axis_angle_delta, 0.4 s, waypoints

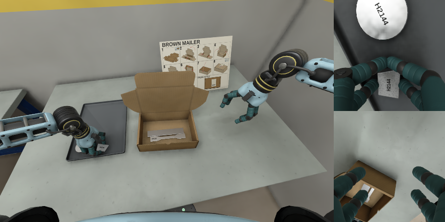R 442 -262 1029, 3 26 -97, -82 -55 -17, 62, tips 19 -39 131, 19 39 131, -19 39 131, -19 -40 131. L 363 315 868, 0 -1 -100, 99 -14 0, 0, tips 19 3 128, 19 -9 127, -19 -22 130, -19 21 130. Base. Head 0 52. Camera 128 -1 1434, 61 0 -79, 0 -100 0

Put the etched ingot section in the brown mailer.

right position: -0.1 -0.1 0.0; rotation: -0.96 0.29 0.00 0.1; thumb: 0.0 0.0 0.0; index: 0.0 -0.1 0.0; middle: 0.0 0.0 0.0; ring: 0.0 0.0 0.0
left position: -0.1 0.2 -0.2; rotation: 0.77 0.22 0.60 0.5; gripper: 0.4; thumb: 0.0 0.2 0.1; index: 0.0 -0.3 0.1; middle: 0.0 0.7 -0.2; ring: 0.0 -0.6 -0.2
base: 0.0 0.0 0.0
